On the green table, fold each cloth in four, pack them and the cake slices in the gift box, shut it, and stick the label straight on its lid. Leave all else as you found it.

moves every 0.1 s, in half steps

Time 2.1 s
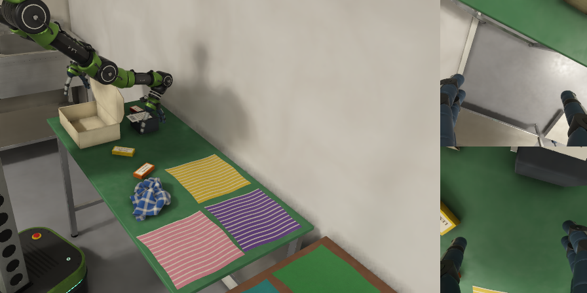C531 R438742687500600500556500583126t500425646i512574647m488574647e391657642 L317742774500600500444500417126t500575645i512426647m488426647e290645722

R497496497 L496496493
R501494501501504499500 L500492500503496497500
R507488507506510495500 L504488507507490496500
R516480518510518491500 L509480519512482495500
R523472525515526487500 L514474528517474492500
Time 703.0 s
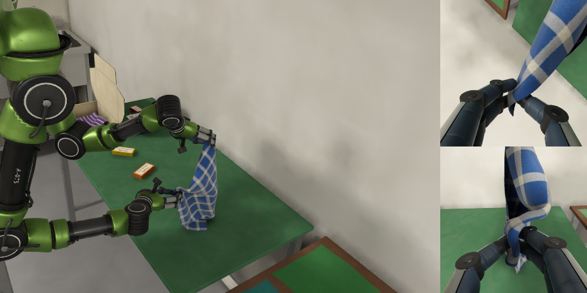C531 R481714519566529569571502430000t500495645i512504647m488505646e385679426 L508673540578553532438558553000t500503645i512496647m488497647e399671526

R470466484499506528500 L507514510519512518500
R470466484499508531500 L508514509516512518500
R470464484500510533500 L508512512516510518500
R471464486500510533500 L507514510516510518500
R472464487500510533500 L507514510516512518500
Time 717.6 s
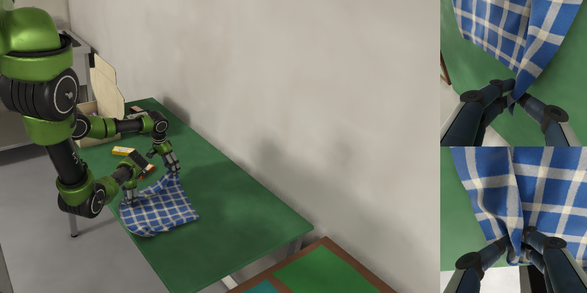C531 R432761562500600500559500419000t500495645i512504647m488504646e420682467 L473749601551579466452559565000t500502645i512495647m488498647e385674559

hold
hold
hold
R500500497
hold
hold
R499500499
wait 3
Rt500517489i500487491m500489493
Rt500492499i500510499m500511500
Rt500477501i500522500m500528501
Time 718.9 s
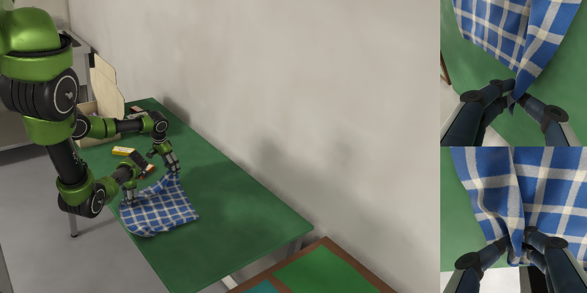C531 R432761562500600500559500419000t500495644i512506646m488506645e420682467 L473749601551579466452559565000t500502645i512495647m488498647e385674559

Rt500469501i500530500
Rt500473501i500526500m500524500
Rt500486500i500515500m500512500
Ri500506500
Ri500501500m500501500
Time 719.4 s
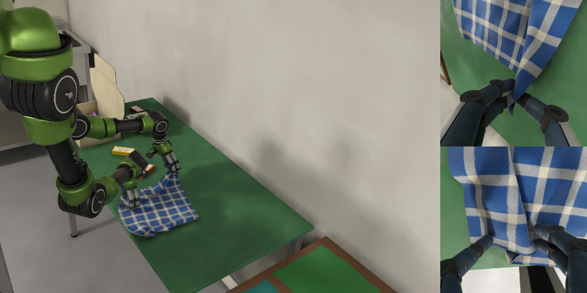C531 R432761562500600500559500419056t500463645i512536647m488536647e420682467 L473749601551579466452559565000t500502645i512495647m488498647e385674559

hold
R499500499
R499502499
hold
hold
R500500497
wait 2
R499500499
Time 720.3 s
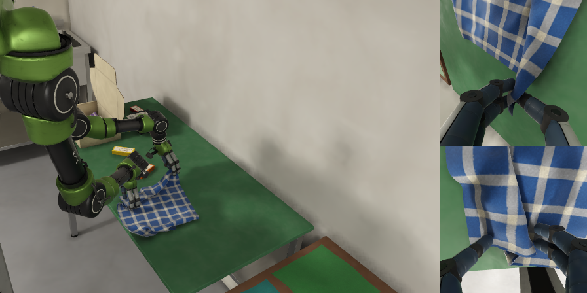C531 R432762562500600500559500419056t500463645i512536647m488536647e420682467 L473749601551579466452559565000t500502645i512495647m488498647e385674559

R499502499
hold
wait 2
R500500497
R500502497
R500504497
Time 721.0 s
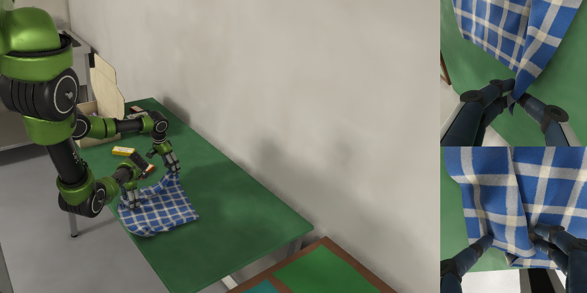C531 R432763562500600500559500419056t500463645i512536647m488536647e420682467 L473749601551579466452559565000t500502645i512495647m488498647e385674559

R499504499
hold
Rm500501500
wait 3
Rt500495500i500504500m500505500
Rt500485500i500515500m500515500
Rt500474499i500526499m500526499
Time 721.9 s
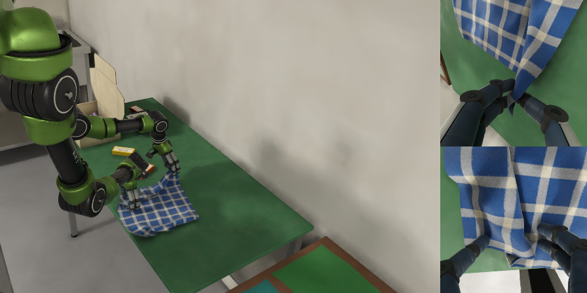C531 R432763562500600500559500419065t500458646i512540646m488540646e420681468 L473749601551579466452559565000t500502645i512495647m488498647e385674559

R499502496t500465497i500536497m500536497
Rt500476498i500534495m500534495
Rt500491500i500524495m500523495
Rt500502502i500501501m500500501
Rt500504501i500490503m500490503
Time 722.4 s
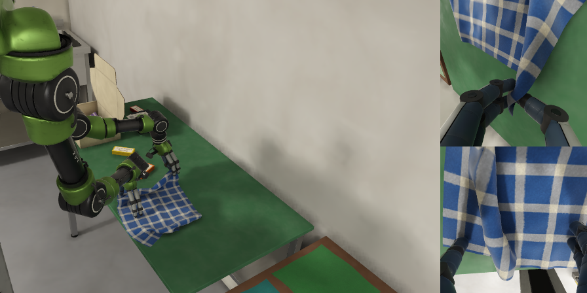C531 R432763562500600500559500419126t500429645i512578644m488577644e420681468 L473749601551579466452559565000t500502645i512495647m488498647e385674559

R499502499t500503501i500488504m500489504
hold
Rt500504502i500496502m500495502
Rt500508502i500493502m500493502
hold
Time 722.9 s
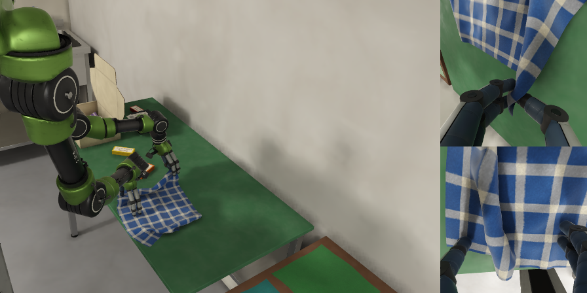C531 R432763562500600501559500419118t500433646i512568647m488567647e420681468 L473749601551579466452559565000t500502645i512495647m488498647e385674559

hold
hold
R499502496t500502500
Rt500501500i500499500m500499500
Rt500499500
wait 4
Ri500501500
hold
hold
Rm500501500
hold
R499504496t500499499
hold
hold
hold
R500502497
hold
hold
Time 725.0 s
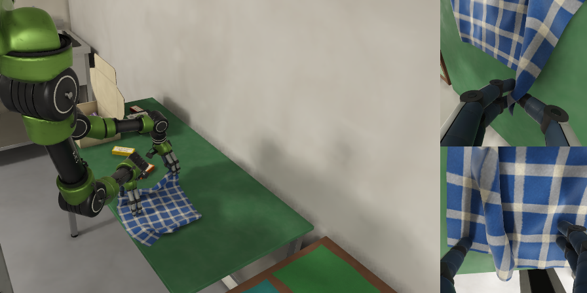C531 R432763562500600500559500419116t500434645i512567647m488566647e420681468 L473749601551579466452559565000t500502645i512495647m488498647e385674559

hold
R497502497
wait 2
R499494499t500508502i500494501m500494501
R499488499t500520503i500485503m500485502
R499478499t500532502i500475503m500475503
R499470499t500532499i500475501m500475501
R499466499t500525495i500478498m500478498
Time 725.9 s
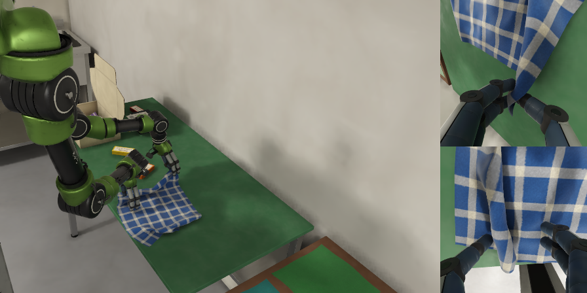C531 R432759562500600500559500419058t500467647i512542649m488541649e420682467 L473749601551579466452559565000t500502645i512495647m488498647e385674559

R499464499t500528489i500472492m500472492
R499470499t500503499i500507498m500507498
R499480499i500506500m500506500
Ri500502501m500502501
Ri500494500m500495500
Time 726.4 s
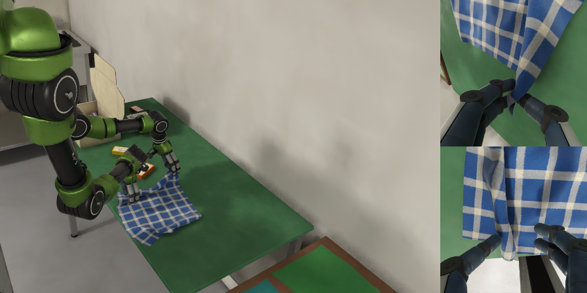C531 R432755562500600500559500419043t500474645i512534647m488533647e420682466 L473749601551579466452559565000t500502645i512495647m488498647e385674559

Rt500501500i500496500m500498500
Rt500513496i500491498m500491498
Rt500499500i500497500m500498500
Rt500496501i500496500m500496500
Rm500499501
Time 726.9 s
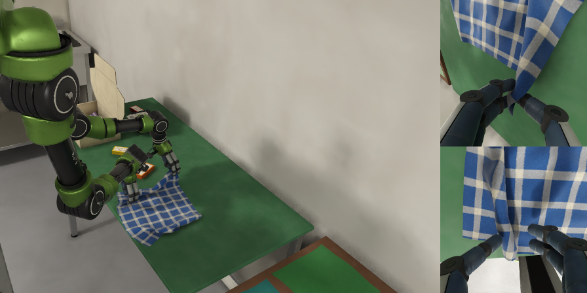C531 R432755562500600500559500419036t500475645i512527646m488528646e420682466 L473749601551579466452559565000t500502645i512495647m488498647e385674559

R499496499
R499488499
R499480501m500499500
R495472507500502500500
R489468515500506500500
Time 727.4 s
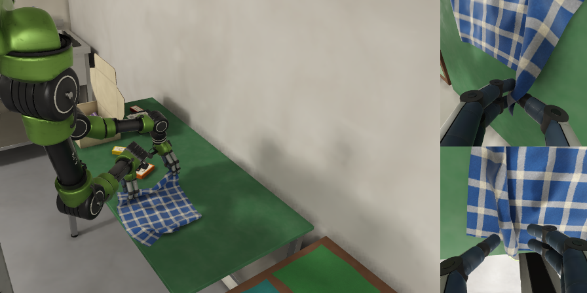C531 R431752563500600500559500419036t500473645i512526646m488526647e420682466 L473749601551579466452559565000t500502645i512495647m488498647e385674559

R483472526500512500500
R480480532500516500500
R477488537500518500500
R477496537500516500500
R477504537500516500500
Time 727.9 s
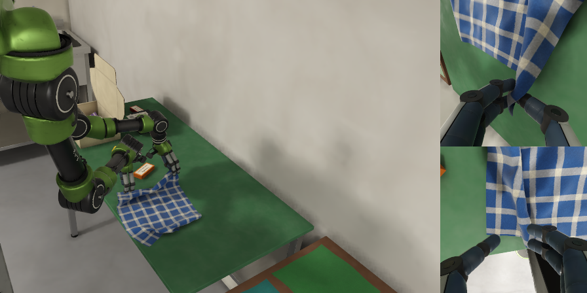C531 R427749571500600500549500413036t500473645i512526646m488526647e419681470 L473749601551579466452559565000t500502645i512495647m488498647e385674559

R480512534500514500500
R483518532500514500500
R485528525501514499500
R489534515
R494540505503508500500
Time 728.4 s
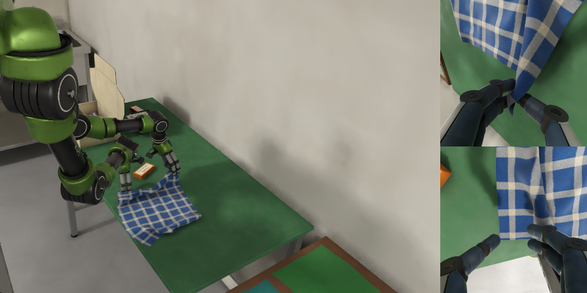C531 R424754576500600500541500409036t500473645i512526646m488526647e419679477 L473749601551579466452559565000t500502645i512495647m488498647e385674559

R499542499
R500540492500502500500
R503532486
R503522486500500500500
hold
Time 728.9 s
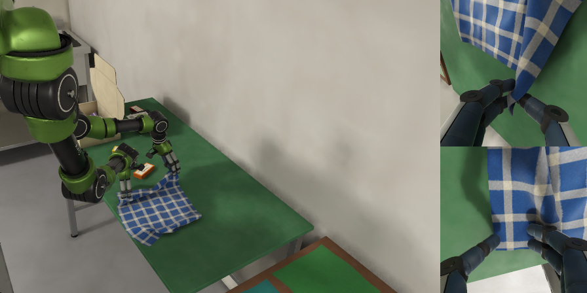C531 R424761575500600500539500408036t500473645i512526646m488526647e419678478 L473749601551579466452559565000t500502645i512495647m488498647e385674559

hold
hold
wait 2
R500502497
R500504497
R500506497
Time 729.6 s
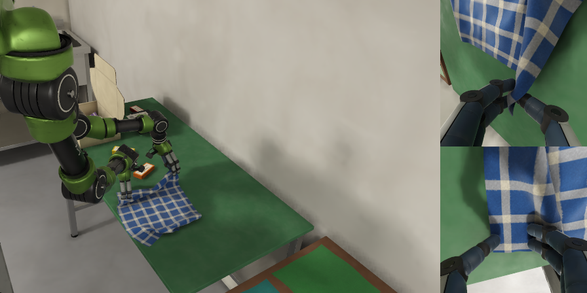C531 R424762575500600500539500408036t500473645i512526646m488526647e419678478 L473749601551579466452559565000t500502645i512495647m488498647e385674559

R499504499
R499504499
R499506499
hold
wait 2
Rt500503500i500496500m500496500
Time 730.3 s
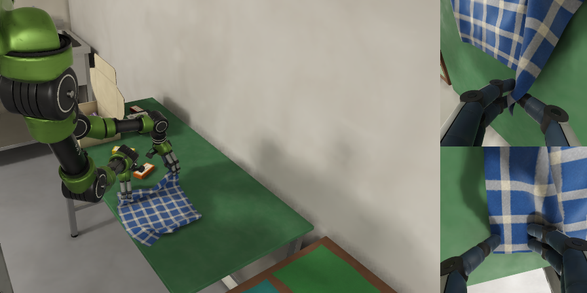C531 R424763575500600500539500408036t500474645i512526646m488526646e419678478 L473749601551579466452559565000t500502645i512495647m488498647e385674559

Rt500504500
Ri500496500m500496500
Rt500504500i500496500m500496500
Rt500504500i500496500m500496500
Ri500496501m500496501
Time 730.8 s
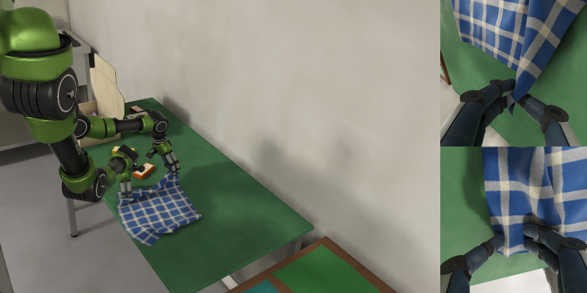C531 R425763575500600500539500408024t500480645i512520646m488520646e419678478 L473749601551579466452559565000t500502645i512495647m488498647e385674559

Rt500503501i500496501m500496501
Rt500503501i500496501m500496501
R497506494t500504500i500495500m500495500
Rt500505500i500494500m500495500
Rt500505500i500494500m500495500
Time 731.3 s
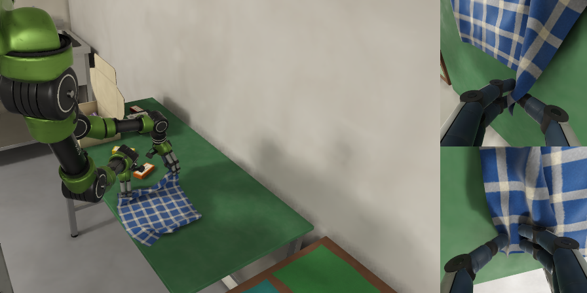C531 R424763575500600500539500408012t500485645i512514647m488514646e419678478 L473749601551579466452559565000t500502645i512495647m488498647e385674559

Rt500504500i500495500m500495500
Rt500504500i500495500m500495500
Rt500504500i500495500m500495500
Rt500504500i500495500m500496500
Rt500504500i500495500m500495500
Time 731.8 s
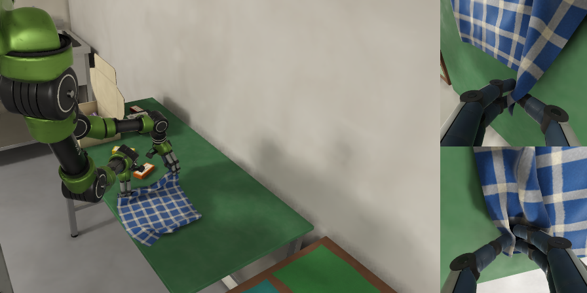C531 R424763575500600501539500408002t500489645i512507647m488508647e419678478 L473749601551579466452559565000t500502645i512495647m488498647e385674559

R499506493t500499500i500494500m500495500
Rt500499500i500494500m500494500
Rm500494500
R499506496t500501499i500498499m500498499
Rt500513495i500491496m500491496
Rt500523489i500484491m500484491
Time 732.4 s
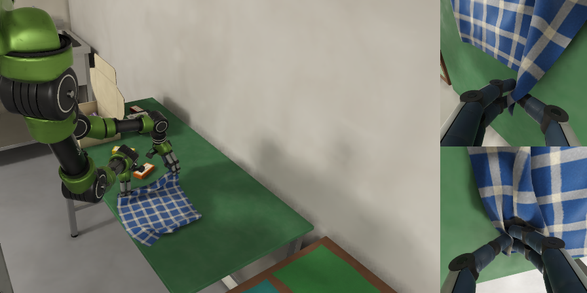C531 R425763575500600500539500408000t500488645i512502647m488504647e419678478 L473749601551579466452559565000t500502645i512495647m488498647e385674559

R499504496t500529483i500478487m500478487
Rm500479488
Rt500526484
R497504494
R499506496
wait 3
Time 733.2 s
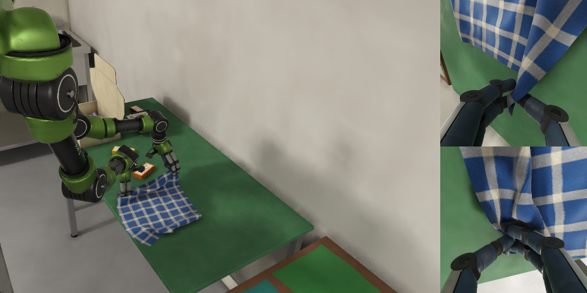C531 R425763575500600500539500408000t500492644i512501646m488502646e419678478 L473749601551579466452559565000t500502645i512495647m488498647e385674559

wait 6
R497504494
hold
hold
hold
R500498497500500500500
hold
R500496494
R500488494
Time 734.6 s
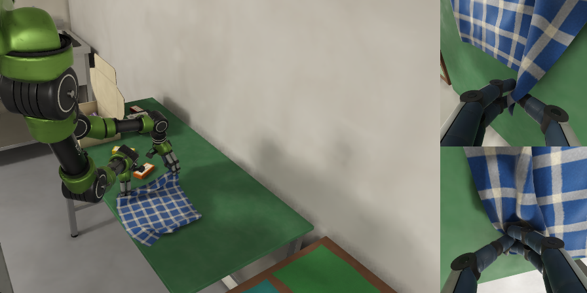C531 R425763575500600500539500408000t500492644i512501646m488502646e419678478 L473749601551579466452559565000t500502645i512495647m488498647e385674559

R500482494
R502476496500498500500
R500474494500496497500
R503474494502496496500
R502474493502496496500
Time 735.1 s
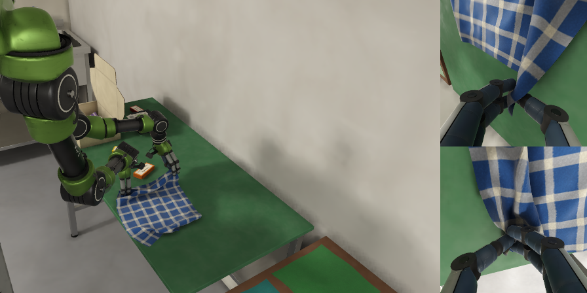C531 R425758575501600501541500409000t500492644i512501646m488502646e419679476 L473749601551579466452559565000t500502645i512495647m488498647e385674559

R502476490502496496500
R502476490504494496500
R502480490
R502484493503496497500
hold
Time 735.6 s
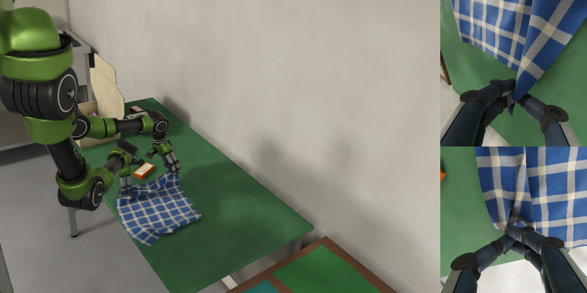C531 R426754573503600503544501410000t500492644i512501646m488502646e418680472 L473749601551579466452559565000t500502645i512495647m488498647e385674559

hold
Ri500480488
R500498497
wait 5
R494500503 L496498501
R491500508499498501500 L493498507
